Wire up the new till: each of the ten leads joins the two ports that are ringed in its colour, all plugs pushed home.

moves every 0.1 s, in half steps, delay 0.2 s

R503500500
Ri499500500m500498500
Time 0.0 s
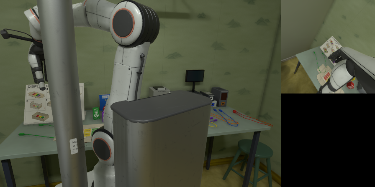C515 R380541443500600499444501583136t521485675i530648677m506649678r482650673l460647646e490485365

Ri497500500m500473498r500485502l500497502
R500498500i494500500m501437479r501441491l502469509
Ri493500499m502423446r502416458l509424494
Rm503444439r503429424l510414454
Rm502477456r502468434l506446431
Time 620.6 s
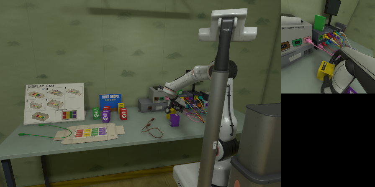C515 R560626567483595527585500553030t523531655i524600656m509564589r485561580l469560572e587524443

R502450499t501501500i500501501m500499508r500498505l500498504
R500448500m500500508r500497510l501497508
R500458500m500500509l501499505
R502472499r500500505l501500503
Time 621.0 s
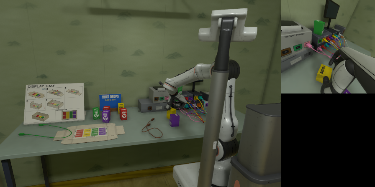C515 R560618567483595527585500553031t523530657i523602658m509562596r486559584l469557576e588523440

R502488499m500499506r500500503l501500502
Rr500500503l500500502
Rl500500502
Rr500500502l500500502
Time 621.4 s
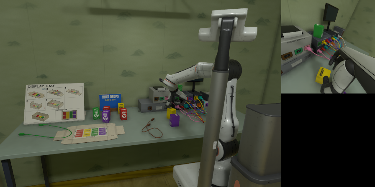C515 R560613567483595527585500553031t523530657i523602658m509562604r486558591l470556581e589523439

R500498500500502500500t500503498i500497499l501499502
R488496497500508500500t501509498i501492499
R472496493501516502500t501512498i501489499
R456496488503526500500i501494500
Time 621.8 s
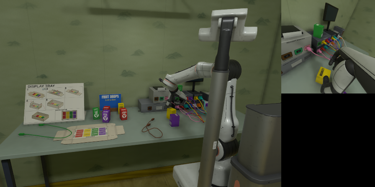C515 R560613567483595527585500552028t523532656i523600657m509562605r486557594l470555584e589523439

R446496488503532500500t500503500i500495500
R440496488504534502500i500497500
R438496487504536502500t500499500
R438496487503536500500t500502500
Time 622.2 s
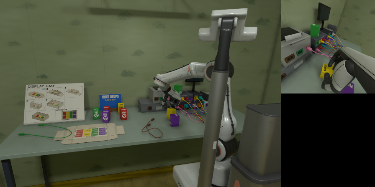C515 R552612565488594532593499537014t524542654i524592657m509562605r486557594l470555584e584524444

R439496489503536500500t500501499i500497499
R442498489504536502500t500506498i501492497m500500497r500500497l500501498
R443502488502536503500t500501500i500498499m500500501r500500499l500501500
R448512487500536500500t501505499i501496498m500500498r500500498l500501498
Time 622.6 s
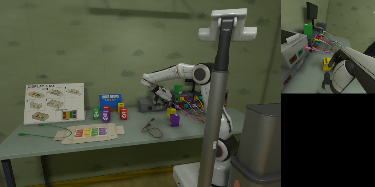C515 R539611563498593537599498511012t524542654i525590657m509562605r486557594l470555584e573528454

R456520488500534497500t500499501i499504501m500500502r500500502l501500502
R460528487500534497500t500499501
R462530486502536499500
R462530486500536497500i500501501
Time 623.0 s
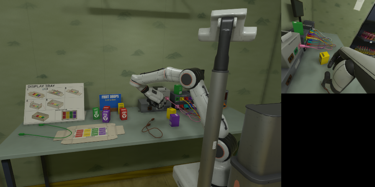C515 R527614560510592538598497480007t525546654i525587655m509561604r486557593l470556584e560536464

R465528487500536497500
R466528488500534497500
R468530487500532497500
R473536491502526499500
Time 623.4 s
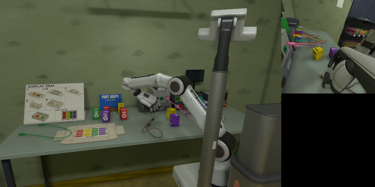C515 R519620557522591534589495455010t524544655i525589657m509561605r486557594l470556585e548548474

R480540493502518499500
R489538496500512500500
R496530498
R502516499
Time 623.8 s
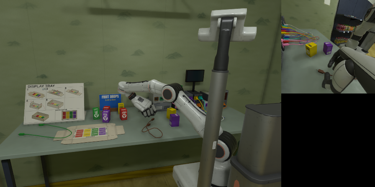C515 R514628555530590530579494439010t524544655i525589657m509561605r486557594l470556585e541560480

hold
R502496499
hold
R504498499
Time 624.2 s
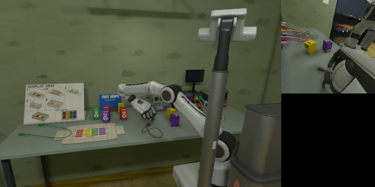C515 R514631555530590530579494438010t524544655i525589657m509561605r486557594l470556585e540562481

R518506507500502500500
R531514511
R532526513500502500500
R524532509
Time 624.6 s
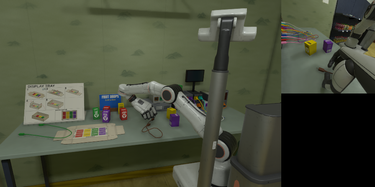C515 R516632556531590530578494438010t524544655i525589657m509561605r486557594l470556585e540562482

R512534503
R504526499
R503514498
hold
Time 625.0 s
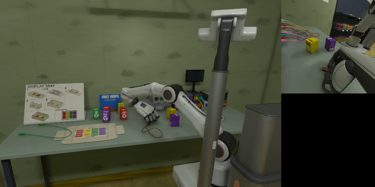C515 R520639558531590529578494437010t524544655i525589657m509561605r486557594l470556585e542562483

hold
Rt499503501i500497500
R503504498t499505501i500495500
Ri500495500
R503504498i501495500
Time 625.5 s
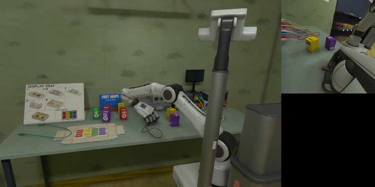C515 R520640557530590530578495437009t525545654i525588657m509561605r486557594l470556585e542562483

Rt499502501i501495500
Ri501495500
Rt499502501i501495500
Rt499503498i500496497r500500499l500500499
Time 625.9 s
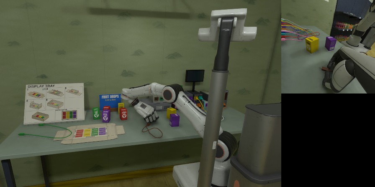C515 R520640558530590530578495437001t526549654i526582657m509561605r486557594l470556585e542562483

Rt500512494i502487492m500500496r500500496l500500497
Rt502521488i504479486m500499495l501500496
Rt502523488i505478486r500500496l501501496
Rt502524488i505477486m500500495r500500496l501501496
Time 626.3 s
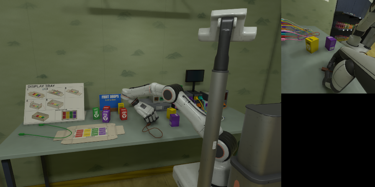C515 R520641558530591530578495437000t526551653i526579656m509561604r486557593l470556584e542562483

Rm500500495r500500496
Rr500501496l500501497
Rm500500496r500501496l500501497
Rm500500496r500501496l500501497
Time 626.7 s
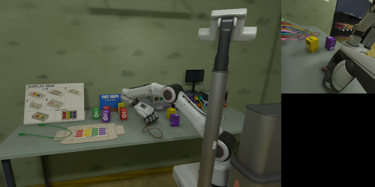C515 R520640558530590530578494437000t526551654i526579656m509561597r486557588l470557579e542562483

hold
Rm500501497r500501496l500501497
hold
R503498498
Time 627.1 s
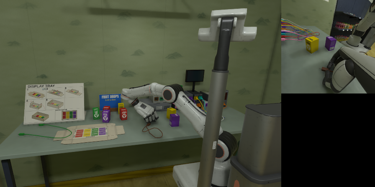C515 R520640558530590530578495437000t526551654i526579656m509561593r486558583l470558575e542562483

R503480500500498500500m500502498r499502499l500501499
R505456506500492500500
R506444518502480503500t503522489i505479487r499502499
R508450527504470505500t502518491i504482489m500501498r500502498l500500499
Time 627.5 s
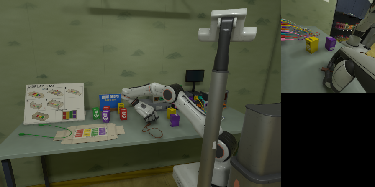C515 R520639558530591530578494438000t525551654i526579657m509563590r486559580l469559573e542561483

R509460531504466505500t502514494i503486492m500501497r500502497l500501498
R508468534504464505500t502513494i503487492m500501498r500501498l500500499
R508480534502464503500t502516493i503484491m500500501
R508488534501462502500t502518491i503482489r500500501l501499501
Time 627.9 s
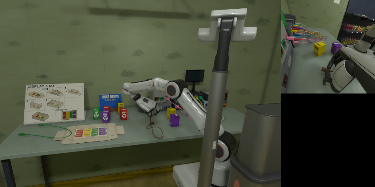C515 R520629564521591536589498454000t525551654i526579657m509565588r486562578l468560571e546553479

R508496534500462500500t502521489i504480487
R509500536500464500500t503523488i505478486
R509506536503466500500t503524487i503476484
R509510531503466500500
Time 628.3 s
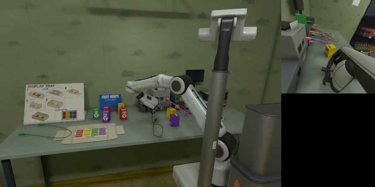C515 R521627572509591540598499481000t525552654i528579657m509565588r486562579l468560572e551546474

R506512528503470500500
R505512526503476500500
R504518525503484500500
R501518522501492502500
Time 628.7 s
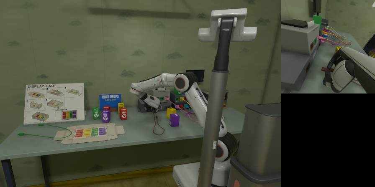C515 R521629579498591542600499505000t525552654i526579657m509565589r486562579l469560572e556542472

R501510514
R500502507t504522488i505478486
R502498503t503518491i504482489m500500499r499501499l500500499
R501498502t503514493i503486492m500501497r499501498l500501498
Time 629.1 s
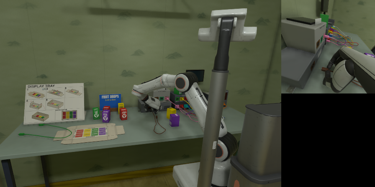C515 R521633584495591542599500513000t525552654i526579657m509565589r486562579l469560572e556543474

Rt502510495i502489494m500500498l500501499
R502498499m499500500r500500499l501500500
Rm500499502r500500501l501499501
hold
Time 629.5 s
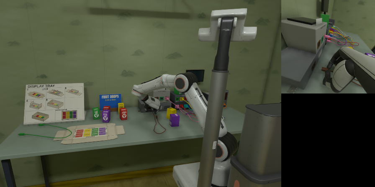C515 R521633585495591542599500513000t525551654i526579657m509565586r485562577l468561570e556544474

R503498500
R502498509499506498500
R499498516497512500500
R497500520498510501500t502512495i502488494m500500501r500499501l501500501
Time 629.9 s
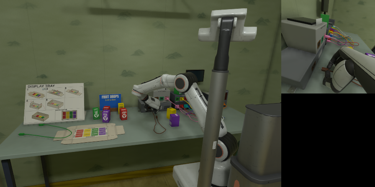C515 R521633585495591542599500512000t525551654i526579657m509564588r485562578l468560571e556544474

R499498518500504500500t502515493i503486492
R501496514t503517491i504483490
R500498510t502513494i502487493m500500499r500501499
R500498510t502510495i502489494
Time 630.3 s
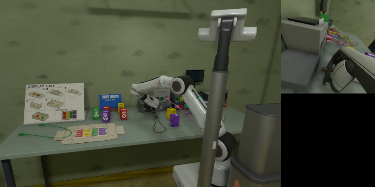C515 R520633589498591541600499507000t525551654i526579657m509564589r486561579l468560572e553549479

R500498510
R500496507
hold
R500498500
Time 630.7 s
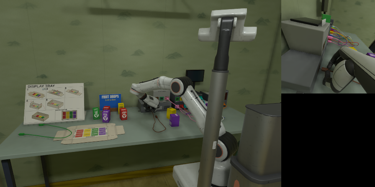C515 R520633591498591541600499507000t525551654i526579657m509564588r486562579l469560572e552550480

Rm500500501r500499500
R501498502t502512495i502488494
Rt503515493i503486492
Rt503517492i504484490
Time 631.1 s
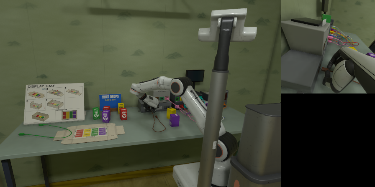C515 R520633592498591541600499507000t525551654i526579657m509564588r486562579l469560572e552551481

Rt503520490i504481488
Rt503521489i501479486
Rt504524487i496477485
Rt506520490i502480488m500500499r499501499
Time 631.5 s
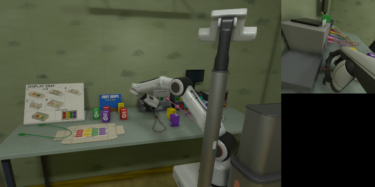C515 R520633592498591542600499507000t524552654i532579656m509564589r486561579l469560572e552551481

Rt506516492i503484490m500501497r499501497l500501498
Rt505512494i502488493
Rm500500499r500501499l500500499
Rt504514493i497485491m500499501r500500501l501499501
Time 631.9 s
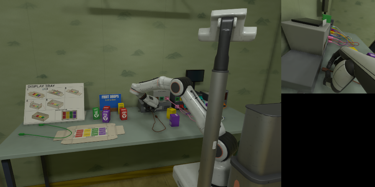C515 R520633592498591541600499507000t524552654i528579657m509564588r485562578l468560571e552551481

Rt505511495i501489494
Rt505513494i502488493m500500502
Rt504511495i500490494
Rt504513494i501488493l501500501
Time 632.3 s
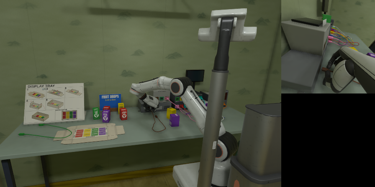C515 R520633592498591541600499507000t525551654i527579657m509564587r485562578l468560571e552551481

Rt504514494i502487493
Ri502488494
R504500495t505517492i503485491
R505500486t506520490i504482489
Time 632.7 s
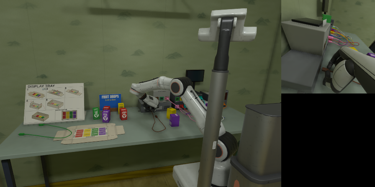C515 R520633592498591541600499507000t525551654i526579657m509564588r485562579l468560572e552551481

R504500482t506522489i505480488
R502498483t504520490i504482490
R503498488498502501500t503516492i503486492m500500498r500501498l500501499
Rt502512495i502490495
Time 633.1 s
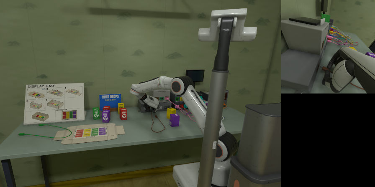C515 R520633590498591541600499507000t527551654i526579656m509564588r485562579l468560572e552549479

Rt502511495m500500499r500500499
Rm500500501r500499501l501499501
hold
R503496500499492498500
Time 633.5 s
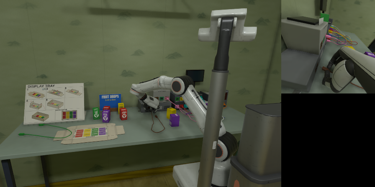C515 R520633589498591541600500506000t527551654i526579656m509564587r486562577l468561571e553549479

R502496503499484498500
R504494505498480501500t502512495m500500501
R504494505498480501500
R502494506500486500500t502515493i502487493
R499496506500494500500t502517491i503485491
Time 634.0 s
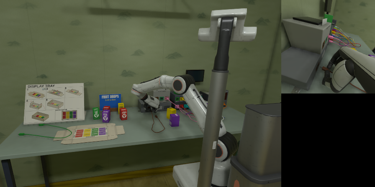C515 R520633589494592539599499516000t527551654i526579656m509564588r486561579l468559572e555546477

R500496507t502515493i502487493
R500498507t502511495i502490495m500500499
R500498507
hold
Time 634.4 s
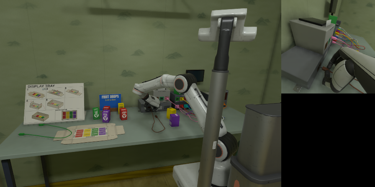C515 R520633591492592538598499522000t527551654i526579656m509565589r486561579l468559572e556545477

Rt502512495m500500501
R501498502t502515493i502487493
R501498502500502500500t503517491i503485491
Rt503520490i504482490
